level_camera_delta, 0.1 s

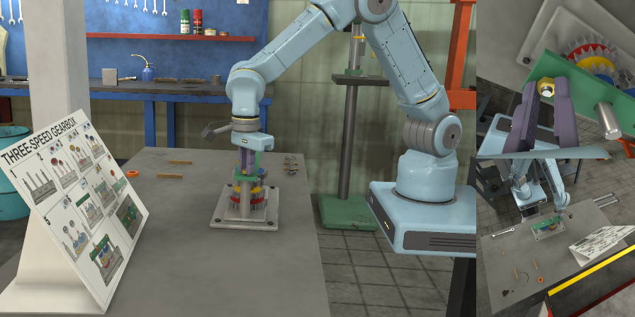R 21 305 1046, 0 100 0, -63 0 77, 16. Base. Camera 448, 1 26 96, 100 -2 0

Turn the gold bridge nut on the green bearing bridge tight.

R501500499500520499511 B500500500
